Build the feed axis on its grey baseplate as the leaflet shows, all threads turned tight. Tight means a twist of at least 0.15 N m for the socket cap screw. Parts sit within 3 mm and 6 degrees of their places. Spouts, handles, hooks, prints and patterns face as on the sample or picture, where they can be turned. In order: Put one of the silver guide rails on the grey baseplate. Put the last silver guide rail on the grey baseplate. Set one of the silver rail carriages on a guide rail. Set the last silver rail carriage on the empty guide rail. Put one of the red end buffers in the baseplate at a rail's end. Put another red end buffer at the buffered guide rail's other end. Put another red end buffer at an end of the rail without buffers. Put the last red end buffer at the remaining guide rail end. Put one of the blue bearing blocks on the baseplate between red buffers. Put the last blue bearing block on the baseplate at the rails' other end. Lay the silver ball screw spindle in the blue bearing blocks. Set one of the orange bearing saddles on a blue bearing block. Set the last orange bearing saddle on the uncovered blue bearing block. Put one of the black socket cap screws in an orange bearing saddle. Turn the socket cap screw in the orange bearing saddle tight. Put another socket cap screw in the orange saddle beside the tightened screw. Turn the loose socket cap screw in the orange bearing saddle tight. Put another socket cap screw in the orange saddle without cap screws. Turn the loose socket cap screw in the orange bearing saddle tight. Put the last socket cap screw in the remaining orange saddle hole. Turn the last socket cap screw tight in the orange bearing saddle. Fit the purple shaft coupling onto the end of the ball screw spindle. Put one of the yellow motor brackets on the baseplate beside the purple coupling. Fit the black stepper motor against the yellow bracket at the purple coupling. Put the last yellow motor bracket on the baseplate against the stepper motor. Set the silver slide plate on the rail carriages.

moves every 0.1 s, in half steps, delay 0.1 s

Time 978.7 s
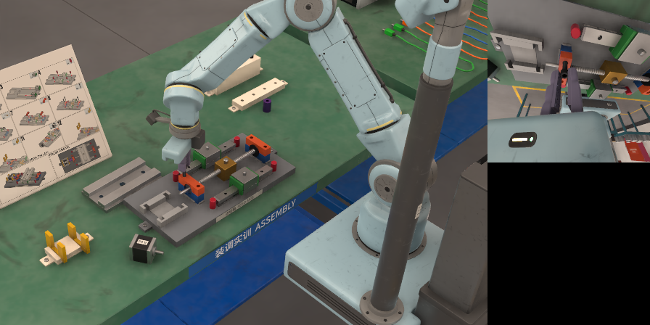C540 R477785590500600499539500592012e540681596

R500508500
R500510500
R500510500
R500510500
R500510500
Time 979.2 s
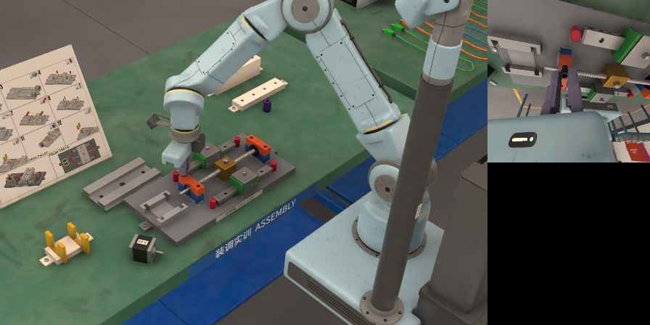C540 R477788590500600499539500592012e539683596

R500510500
R500508500
R500500500
hold
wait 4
R502500499500532500500
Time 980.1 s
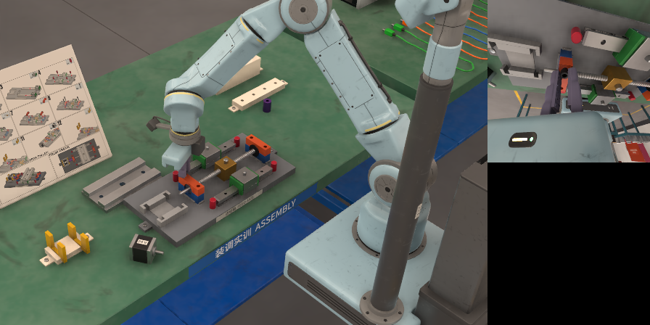C540 R477790590500600499539501592012e538683597

R503500497501566502500
R503500497501592502500
R502500495500606500500
R502500495500614500500
R500500494500616500500
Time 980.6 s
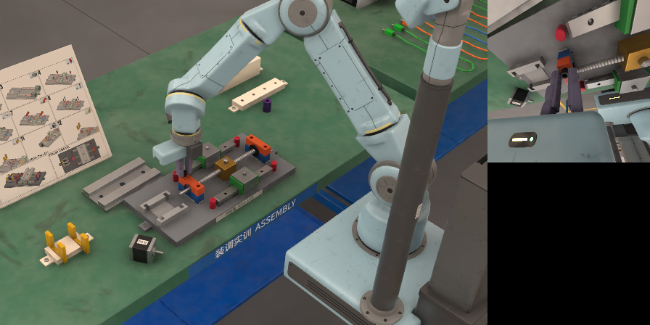C540 R478790589500600499592501540012e537681589

R500500494500616500500
R498500494500614500500e489494455
R496500495500616500500
R496500495500616500500
R494500496500614500500
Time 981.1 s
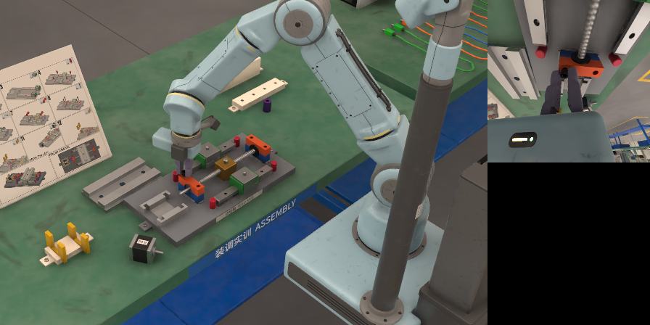C540 R478790588499600499577500436012e534679577

R495500498500614500500
R493500498500614500500
R494500500499614498500e484506455
R494500500499614498500
R494500502500614500500
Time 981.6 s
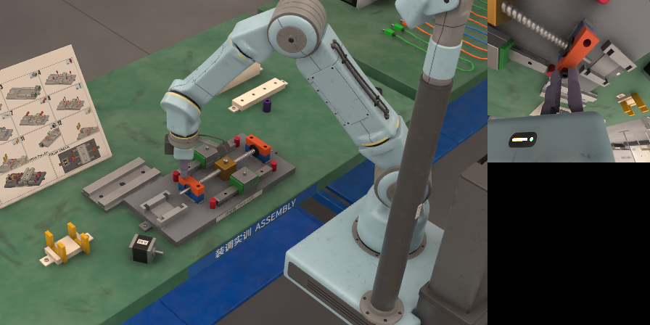C540 R476790588500600500478500402012e530680566

R494500502500616500500
R495500504500616500500
R497500503500614500500
R498500505497612499500
R499500504498616501500e480518454
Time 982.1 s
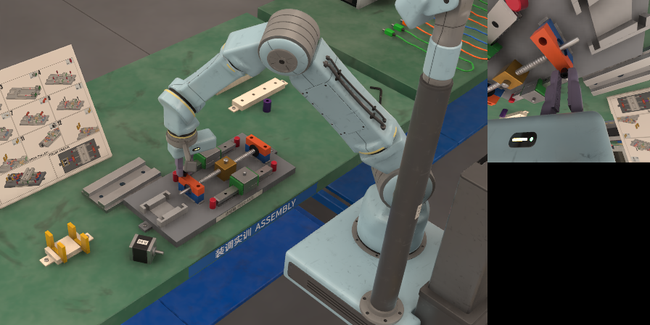C540 R475790589500600500403500476012e526683555

R499500504500614500500
R501500504500616500500
R501500504500610500500
R503500501500596500500
R503500501498578501510
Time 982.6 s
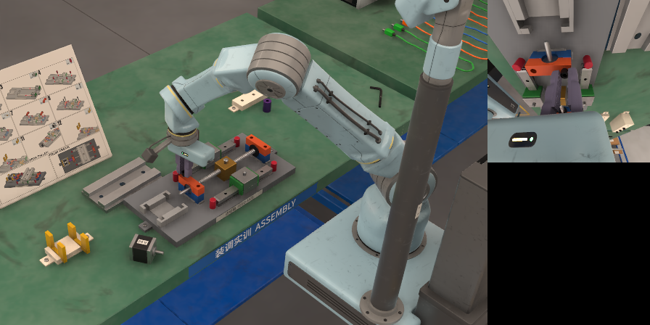C540 R476790590500600501433499574012e521689543

R500500500498544501507
R500502500500510500500
R498502501500468500500
R496502499500436500500
R495500498500410500500
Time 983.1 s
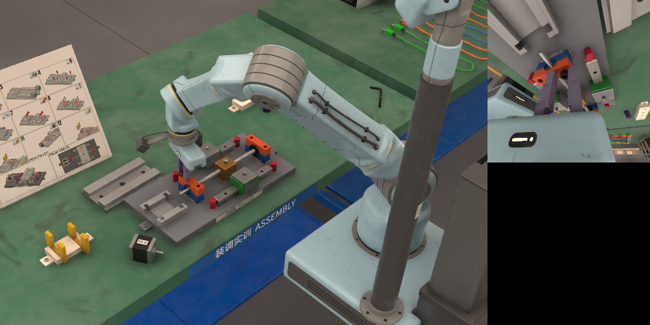C540 R475790590500600500446500584019e520690542

R496498495500390500500
R498498494500384500500
R497500492500384500500
R499500492501384502500
R502500493501386502500e516486535
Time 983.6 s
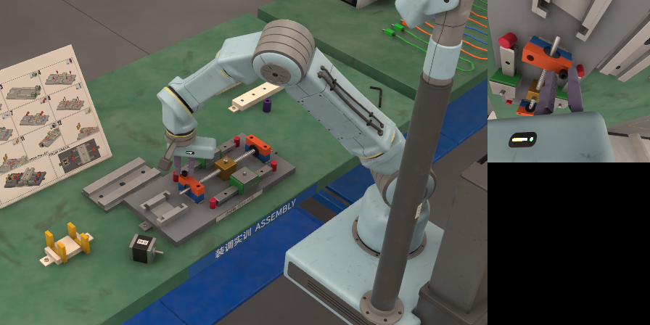C540 R474790589500600500401500490019e526683556

R506498492500384500500
R506500492500386500500
R507500495501384502500
R508500497501384502500
R508498497500384500500
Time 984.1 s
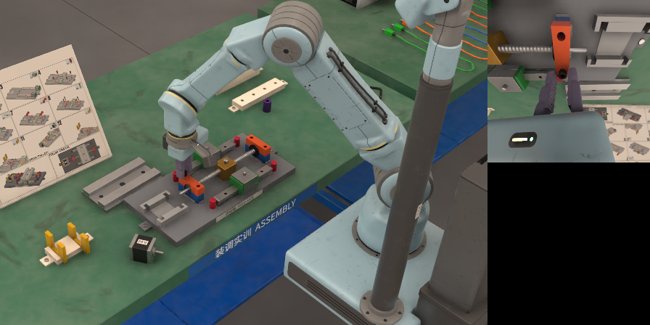C540 R476790587499600499455499411019e530681565

R509498501502384499500
R510500503501384502500
R508500504501386502500
R506500506500384500500
R506500506500384500500
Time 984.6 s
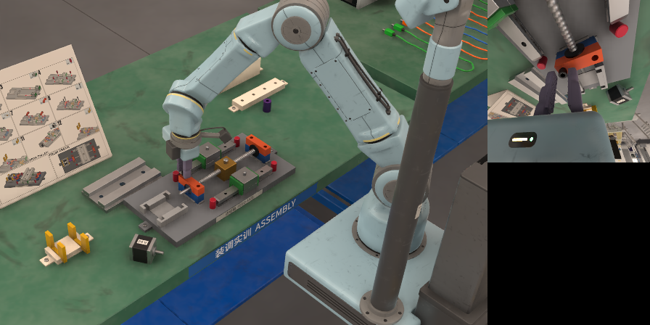C540 R478790587499600499569500428019e535679579

R505500507501386502500e511502537
R503500508501384502500e510504535
R499500509500384500500
R497500510500384500500
R496500508500386500500
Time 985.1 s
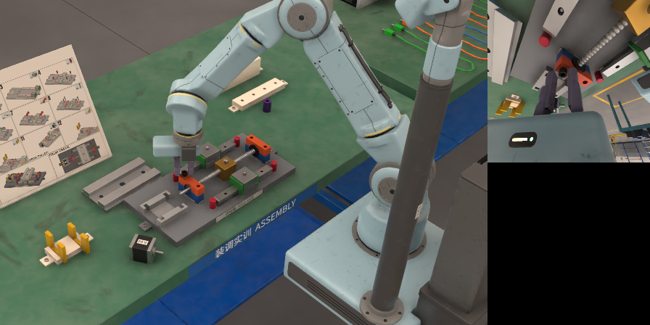C540 R478790589499600499598501518019e537680587

R496500506500388500500
R496502506500406500500
R494502502500420500481
R496500499500452500500
R497500499
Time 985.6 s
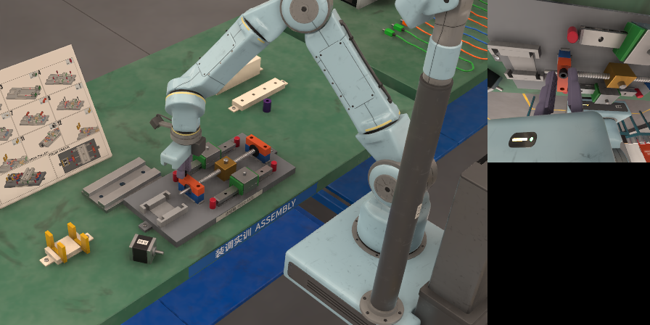C540 R477790590499600499537501593013e539684598

R499500498
hold
hold
R502500499500532500500
R503500497500566500500
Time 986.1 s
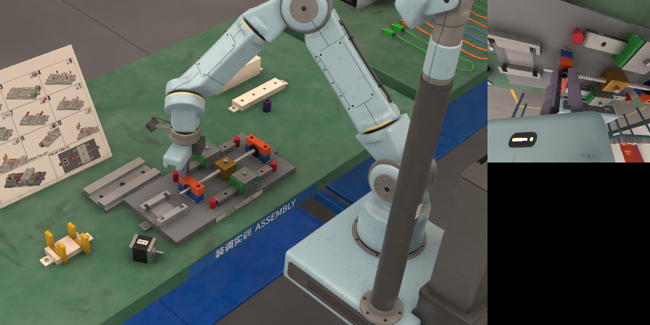C540 R477790590499600499538501593012e538683597

R503500497500590500500
R502500495500602500500e493488460
R502500495500612500500
R500500494500616500500
R500500494500616500500
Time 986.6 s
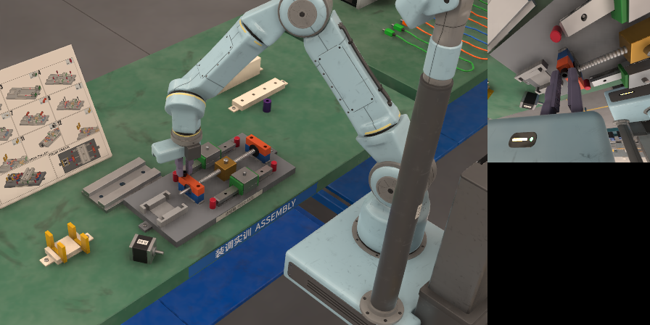C540 R478790589499600499597501525012e537681587

R498500494500616500500
R498500494500614500500e486494454
R496500495500616500500
R494500496500618500500
R494500496500614500500
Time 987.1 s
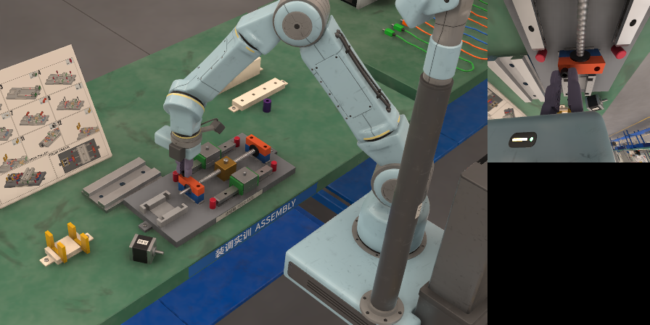C540 R478790588499600499573500431012e534679578

R493500498499616498500
R493500498497616499500
R494500500500616500500
R494502502500614500500e484510453
R494502502499614498500
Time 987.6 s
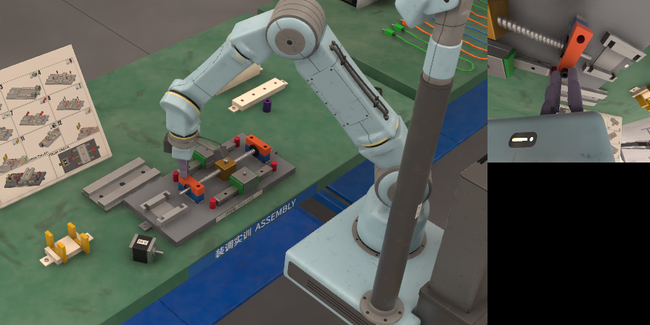C540 R476790588499600500470500404012e530680567

R495502504499616498500
R497502503498618501500
R498502505498616501500
R499502504499616498500
R499502504499616498500
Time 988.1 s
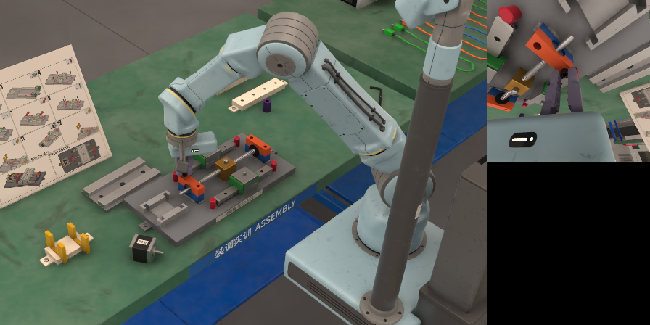C540 R475790589499600500401499483012e526683555

R501502504498614501500
R501502504498614501500e479526450
R503502501499600498500
R503502501500580500510
R500502500500546500507
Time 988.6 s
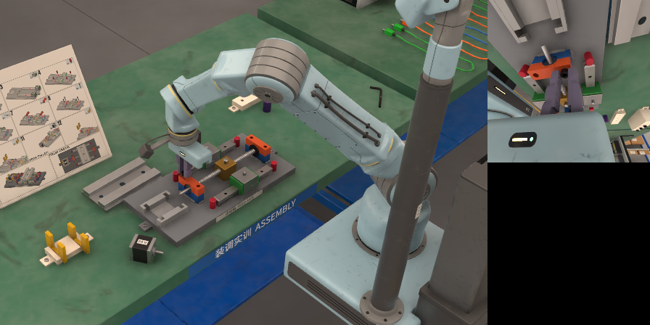C540 R476790590500600501443500582012e520691541

R500502500
R498502501500474500500
R496500501498438501500
R496500499500410500500
R496500495500392500500
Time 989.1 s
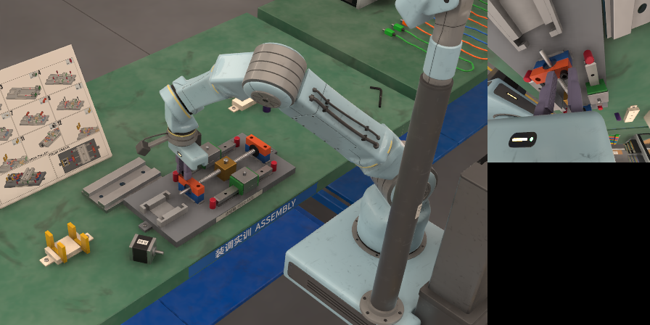C540 R475790591500600500430500572019e522688546

R497500491500384500500
R497498492501384502500
R499498492501382502500
R504500492500382500500
R504500492500384500500
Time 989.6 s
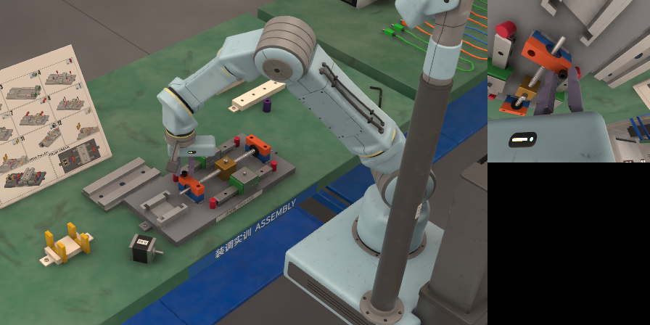C540 R474790589499600500402499481019e526683556

R504500492500386500500
R507500495501384502500
R509500497501384502500
R510498499501386502500
R508498499501386502500e513494531
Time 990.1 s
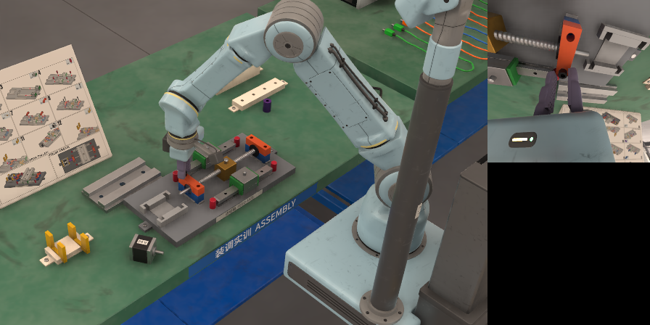C540 R476790587499600499484499401019e531680570

R507500502502384499500e513496531
R508500504502384499500
R508500506500386500500
R506500506501382502500
R503500508501386502500
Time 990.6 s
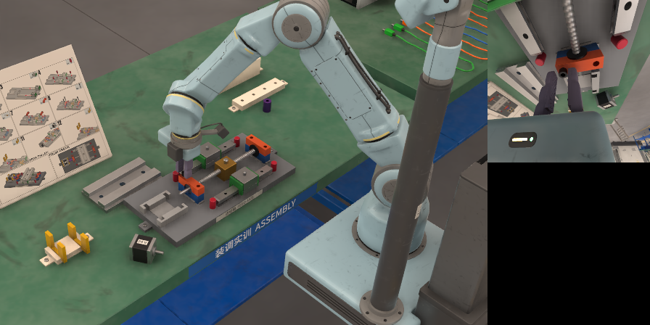C540 R478790587500600499575500434019e534679578

R501500510500386500500
R501500508500386500500
R499500509500386500500
R496500508500384500500e507510538
R496502508500390500500
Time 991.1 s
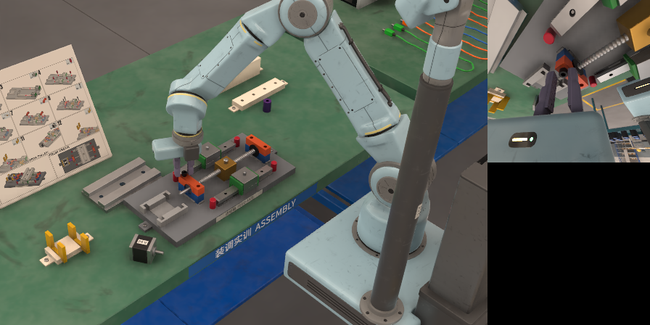C540 R478790589499600499593501538019e538681590

R495502504500402500500
R494500502500420500481
R496500499500450500500
R497500497
R499500498500498500500
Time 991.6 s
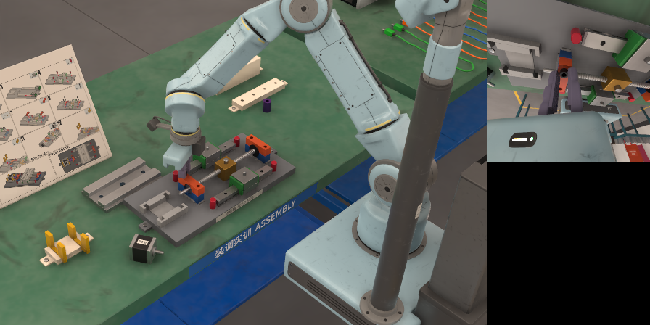C540 R477790590499600499536501593013e538684598

hold
hold
R502500499498532501500
R501500497498566501500
R503502497500590500500
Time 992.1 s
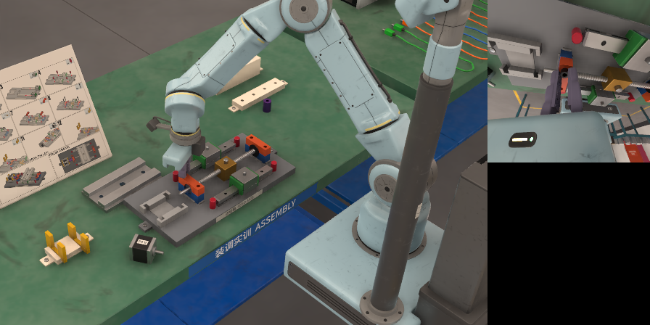C540 R477790590499600499550502587011e538683596

R505502496499604498500
R502502495499612498500
R502502493499616498500e487490451
R502502493502616499500
R500502494502614499500
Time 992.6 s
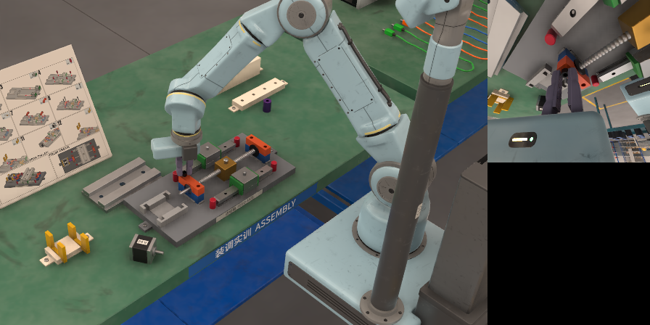C540 R478790589499600499599501513010e536680587

R498502494499614498500
R497502492499616498500
R496502495500614500500
R494502496500618500500
R494502496499616498500
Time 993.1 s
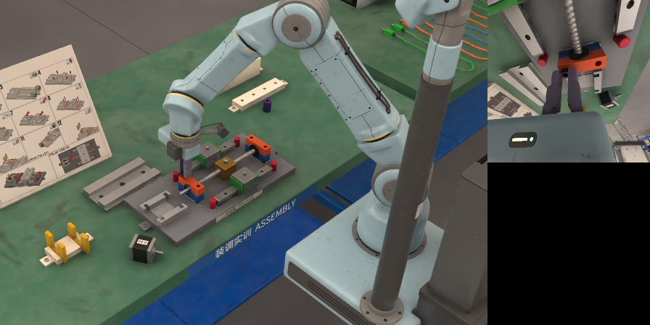C540 R477790588499600500547500412010e533679574

R493502498497616499500e482506455
R493502498498614501500
R494502500500618500500
R494502502499616498500
R494502502499614498500
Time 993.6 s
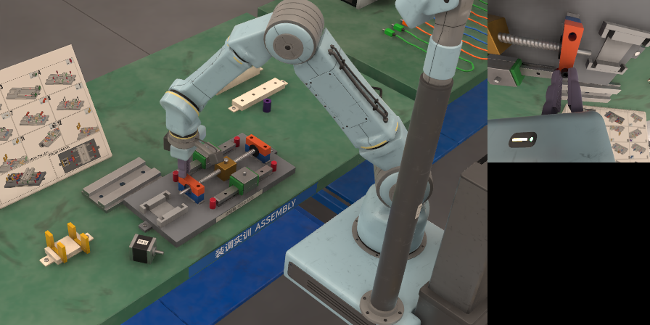C540 R476790588499600500450500413010e529680564

R495502504497616499500
R495502504498618501500
R498502505500614500500
R499502504499614498500
R499502504499616498500e479526450
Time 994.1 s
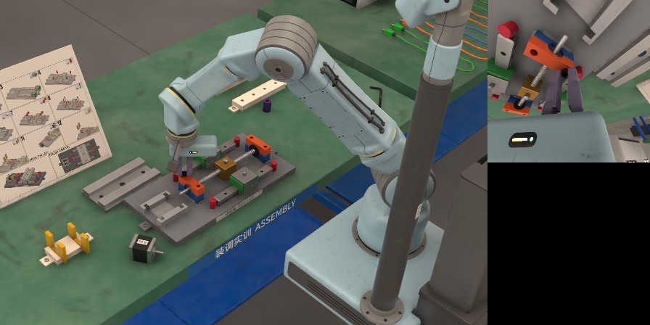C540 R475790589500600500400500505010e525684553

R501502504500612500500
R501502504500602500500
R501502502500582500510
R501502502500548500508
R501504502500512500500
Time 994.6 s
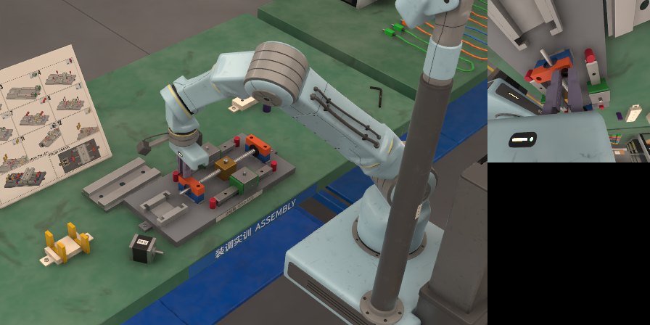C540 R476790590500600501453499588018e520691541

R498502501500472500500
R496502501500438500500
R496502499500412500500
R494500496500392500500
R495500493500384500500
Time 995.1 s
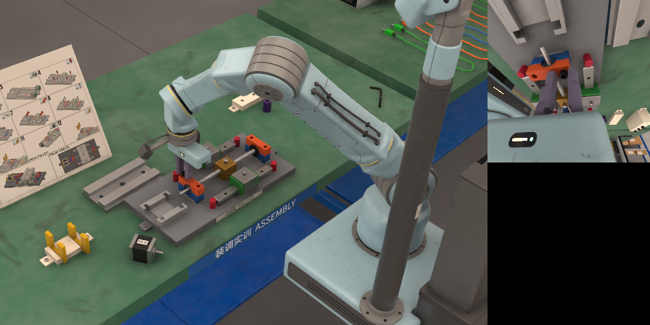C540 R475791590500600500424500564019e522688546

R497500492500386500500
R501498491501386502500
R503498490501384502500e517484536
R504500492500382500500e514486535
R504500492500382500500
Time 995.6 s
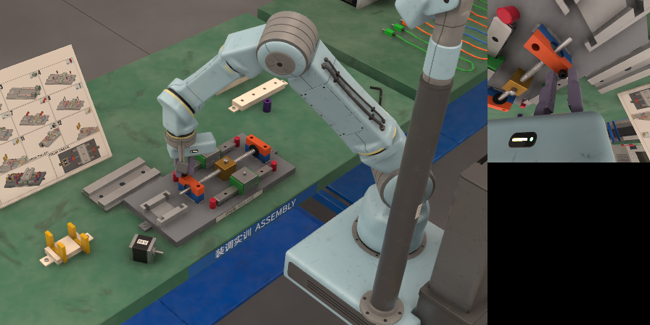C540 R475791588499600500413499450019e527682560

R507500495501382502500
R509500497501386502500
R508500499500384500500
R509498501500386500500
R509500501501382502500
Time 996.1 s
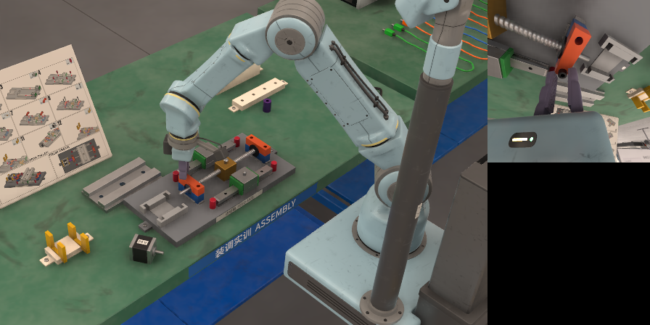C540 R476790587499600499495499400019e531680570

R508500504501384502500
R506500504500386500500
R506500506500386500500
R505500509501384502500e512502536
R503500509501386502500
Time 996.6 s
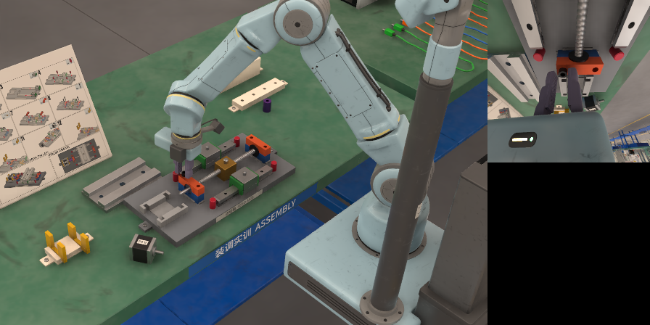C540 R478790588500600499593500462019e536679583

R500500506500386500500
R499500509500384500500
R495500510501386502500
R494500508500388500500
R495502504500402500500
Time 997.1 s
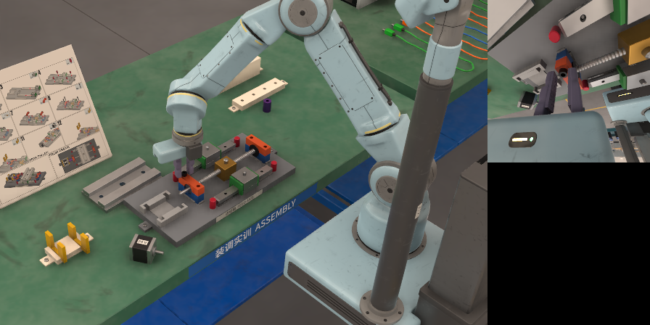C540 R478790590499600499577501564019e538682595

R494502502500416500482
R497500499500448500500
R497500497500482500500
hold
hold
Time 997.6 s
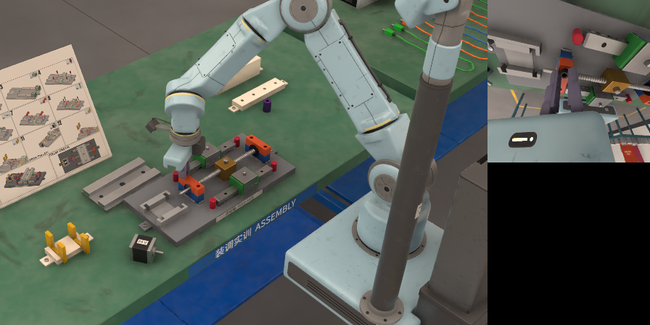C540 R477790590499600499535501594011e538684599

hold
hold
hold
R502500499500532500500
R504500499500566500500
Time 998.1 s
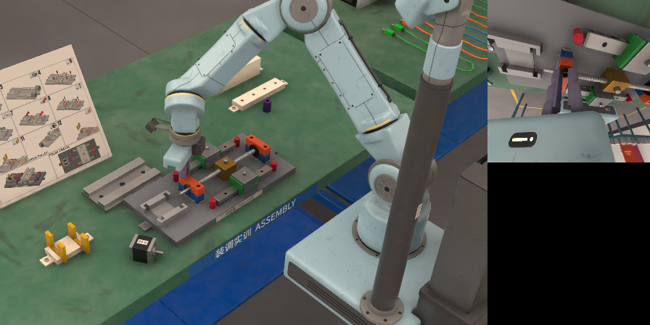C540 R477790590499600499535501594010e538684599

R503502497500590500500
R503502497500604500500e492488458
R502502495500612500500
R502502495499614498500
R500502494499616498500
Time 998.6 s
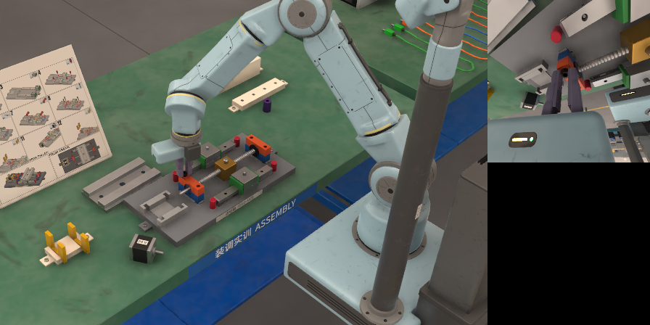C540 R478790589499600499597501524010e536681588

R500502494500614500500
R498502494500614500500
R498502494499614498500e484496455
R496502495499616498500
R494502496499616498500
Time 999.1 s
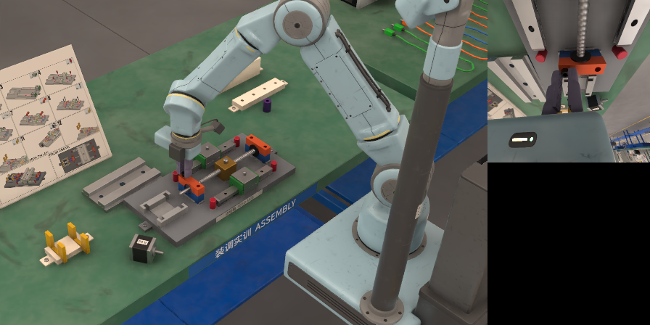C540 R477790588499600499565500424010e533679576

R494502496499616498500
R495502498499614498500
R494502500499614498500
R494502500499618498500
R494502502499616498500e482512455
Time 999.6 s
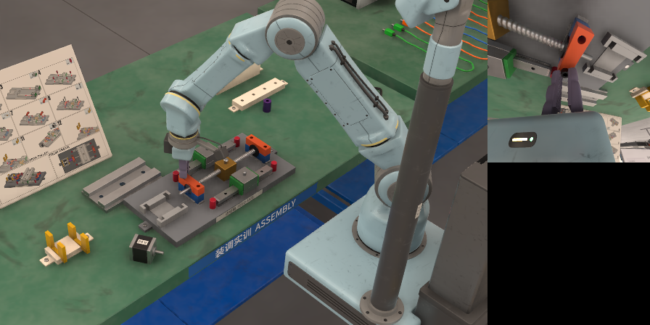C540 R476790588499600500471500404010e530680568

R494502502500614500500
R497502503500614500500
R497502503497616499500
R497502503497614499500
R499502504500616500500e479522452
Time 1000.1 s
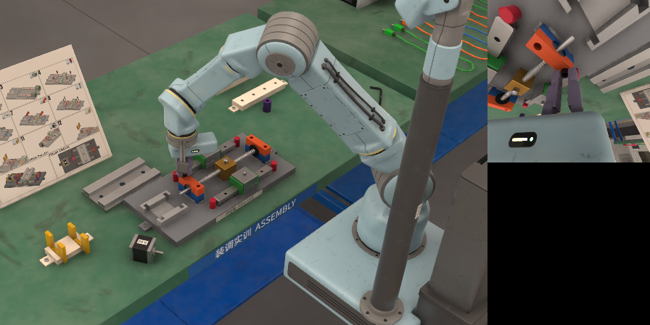C540 R475791589500600500400500494010e525684554

R499502504500616500500
R501502504500616500500
R501502502500600500500
R501502502500580500510
R499502503498548501508
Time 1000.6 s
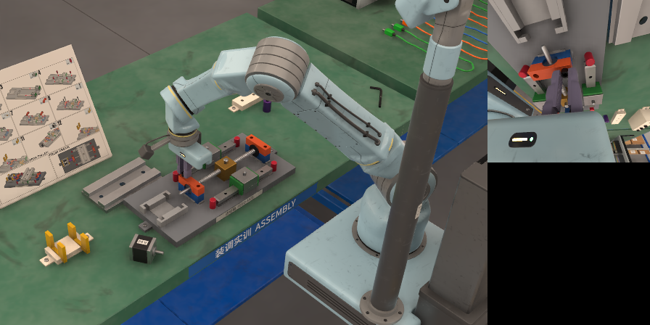C540 R476791590500600501444500583010e521690542

R498502501498512501500
R499502503500472500500
R496502501502438499500
R495502498500412500500
R495500493500392500500
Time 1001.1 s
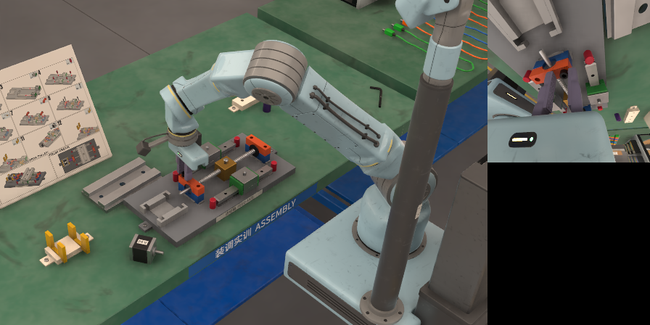C540 R475791590500600500430500571021e522688547

R495500493500384500500
R497500492500386500500
R500498494501386502500e517484536
R504498492501384502500
R503500490500384500500
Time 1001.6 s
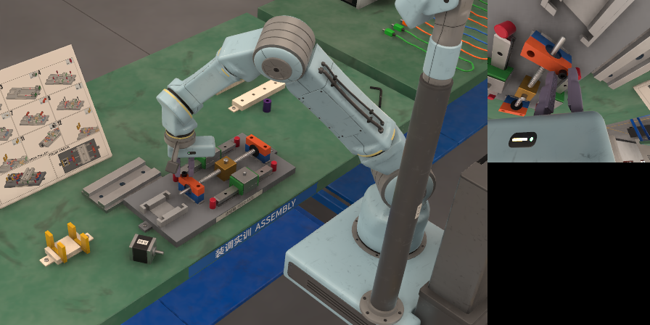C540 R474791589500600500402500481019e525684556

R504500494500384500500
R507500495501382502500
R509500497501384502500
R509498497500386500500
R508498499500382500500
